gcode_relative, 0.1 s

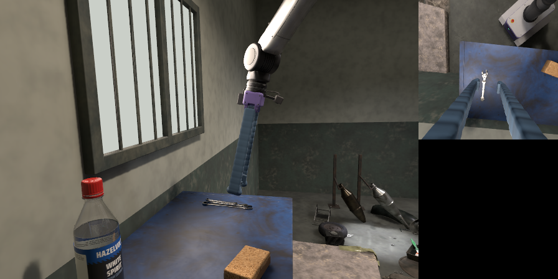R 807 146 96, 14 15 -98, -70 72 2, 72. Camera 73 634 371, 88 -46 -14, -47 -88 -4

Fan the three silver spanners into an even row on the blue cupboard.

G91 G1 X4.8 Y-4.7 Z-4.4
